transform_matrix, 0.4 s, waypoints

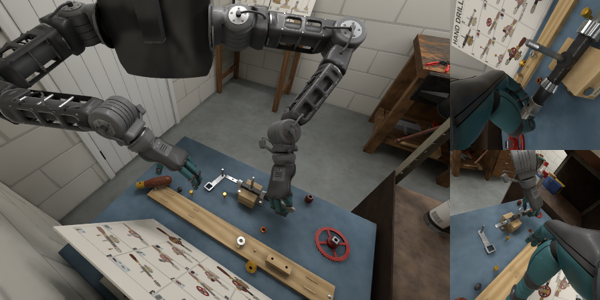R 424 92 151, 1 0 -100, 18 98 1, 96, tips 15 -12 123, 21 106 124, 4 106 125, -13 107 122. L 456 408 57, 24 43 -87, -87 49 0, 22, tips 16 -27 124, 24 -64 126, 6 -64 125, -10 -43 56. Base. Camera 751 230 614, -68 -1 -73, -3 100 1
right matrix: -0.984 0.178 0.012 0.424 0.178 0.984 0.003 0.092 -0.011 0.005 -1.000 0.151; gripper: 0.096; thumb: 0.015 -0.012 0.123; index: 0.021 0.106 0.124; middle: 0.004 0.106 0.125; ring: -0.013 0.107 0.122
left matrix: -0.422 -0.874 0.241 0.456 -0.759 0.486 0.433 0.408 -0.495 0.000 -0.869 0.057; gripper: 0.022; thumb: 0.016 -0.027 0.124; index: 0.024 -0.064 0.126; middle: 0.006 -0.064 0.125; ring: -0.010 -0.043 0.056
base: 0.000 0.000 0.000

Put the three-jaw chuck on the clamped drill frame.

right matrix: -0.981 0.192 0.009 0.424 0.192 0.981 0.005 0.092 -0.008 0.007 -1.000 0.151
left matrix: -0.424 -0.873 0.240 0.456 -0.760 0.487 0.430 0.406 -0.492 0.000 -0.870 0.057; gripper: 0.027; thumb: 0.015 -0.023 0.124; index: 0.024 -0.067 0.126; middle: 0.007 -0.068 0.125; ring: -0.010 -0.042 0.056
